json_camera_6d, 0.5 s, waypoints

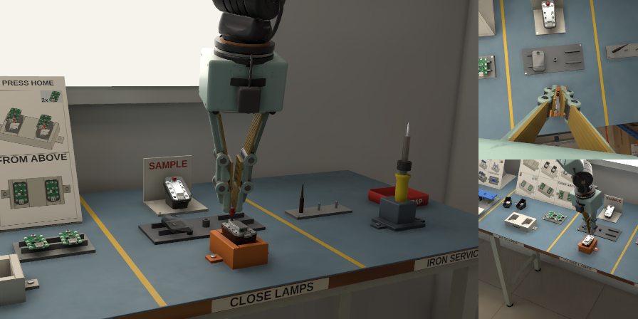R -13 62 921, -8 91 41, 97 -2 23, 7. Camera 350, 4 -98 -21
{"arm": {"position": [-0.013, 0.062, 0.921], "rotation": [-0.216, -0.414, 0.884, 0.973, -0.016, 0.230], "gripper": 0.007}}

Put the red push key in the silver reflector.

{"arm": {"position": [-0.013, 0.074, 0.924], "rotation": [-0.215, -0.412, 0.886, 0.973, -0.016, 0.229], "gripper": 0.007}}
